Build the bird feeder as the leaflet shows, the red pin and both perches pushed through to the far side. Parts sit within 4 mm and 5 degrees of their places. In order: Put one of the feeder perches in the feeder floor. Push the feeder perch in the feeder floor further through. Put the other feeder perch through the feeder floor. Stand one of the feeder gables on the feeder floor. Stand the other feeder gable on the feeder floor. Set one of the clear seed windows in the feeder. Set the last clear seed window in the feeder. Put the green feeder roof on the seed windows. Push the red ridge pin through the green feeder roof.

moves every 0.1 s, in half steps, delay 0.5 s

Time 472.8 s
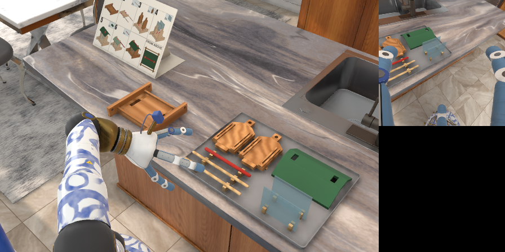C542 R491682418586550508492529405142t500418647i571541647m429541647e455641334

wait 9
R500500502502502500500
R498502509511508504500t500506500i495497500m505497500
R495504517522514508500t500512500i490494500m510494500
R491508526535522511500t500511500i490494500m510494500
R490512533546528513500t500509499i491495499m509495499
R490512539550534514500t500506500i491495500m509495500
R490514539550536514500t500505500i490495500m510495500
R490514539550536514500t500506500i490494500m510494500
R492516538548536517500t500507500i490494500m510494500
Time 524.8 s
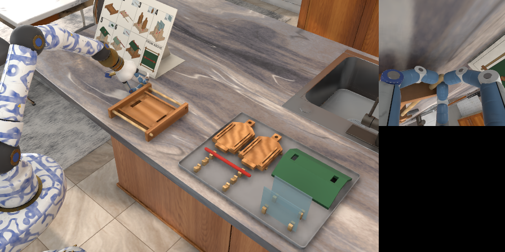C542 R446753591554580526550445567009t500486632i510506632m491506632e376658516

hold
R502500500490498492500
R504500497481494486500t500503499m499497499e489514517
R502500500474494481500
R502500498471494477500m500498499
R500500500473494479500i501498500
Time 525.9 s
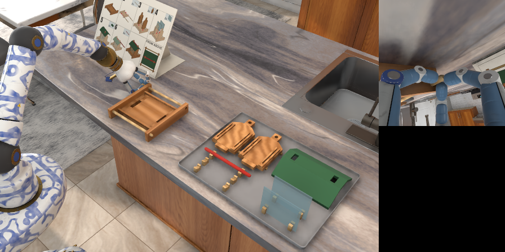C542 R448753589561577518540450577010t500485633i510506631m490506633e373661520

Rt500502499i500499500m501499499
Rt500499500i499500500m500499500
Ri501501500m499501500
Rt500498500i502501500m498501500
Rt500497500i503501500m497502500
Rt500497500i503502500m496502500
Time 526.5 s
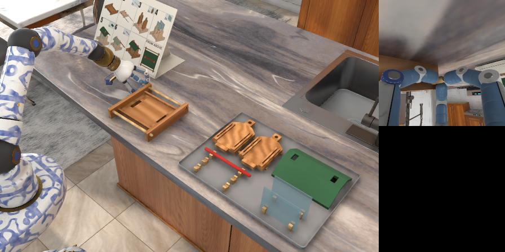C542 R448753589568573510533458585010t500485633i511506632m489506633e371664522

Ri503502500m496503500
Rt500499499i502502501
Rt500500499i502501501
hold
R495500505502502500500
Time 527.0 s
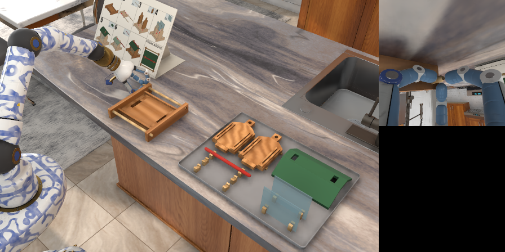C542 R448753589568573510533458585015t500482634i513507632m487507633e371664522

R482500514507504503500
R475500519509506504500
R480496521509506504500
R494494520509506504500
R510490520509506506500
R519492514509506506500
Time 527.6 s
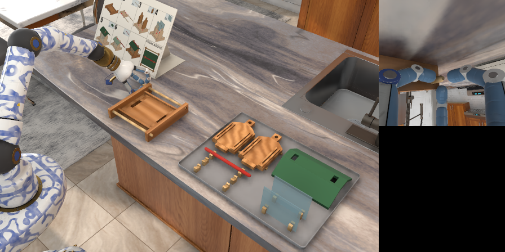C542 R448753589568573510533458584021t500481633i516509633m484509633e370664523

R523494501
R520498490
R519498484
R515500485
hold
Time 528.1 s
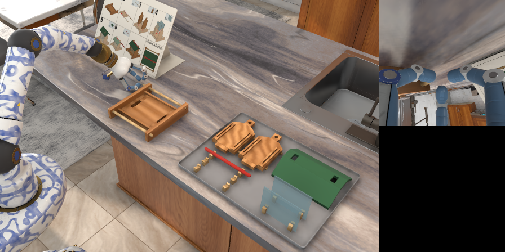C542 R445752595565575512540452579021t500481633i516509633m484509633e371665523

hold
hold
R493486504500502502500
R485474507501502504500
R483464495504504511500
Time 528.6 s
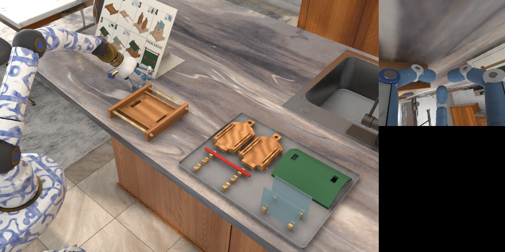C542 R449752593564575513542451577021t500481633i516509633m484509633e374664522

R485460477506508519500
R490454461508508527500
R495454454506502529500
R512462450501490522500
R532474448493476516500
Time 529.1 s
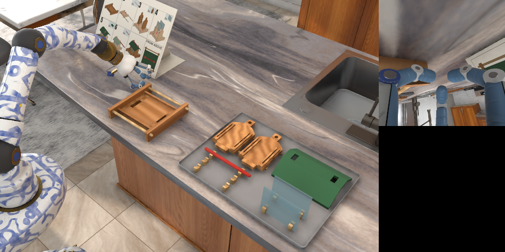C542 R449750593564576513543451576021t500481633i516509633m484509633e374663521

R551484451488462509500
R563490450487452505500
R569490449486448501500
R569492449484448499500
R568494451484446499500
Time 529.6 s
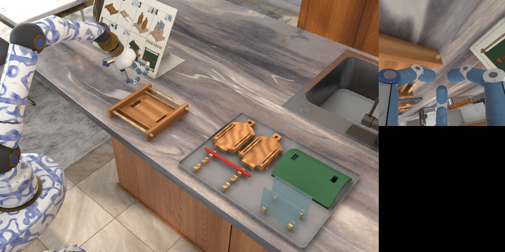C542 R446739586549586515554457573021t500481633i516509633m484509633e380652508

R568494451484446501500
R569492449484446501500
R566492452486450501500
R555494462488458500500
R541496471492468500500
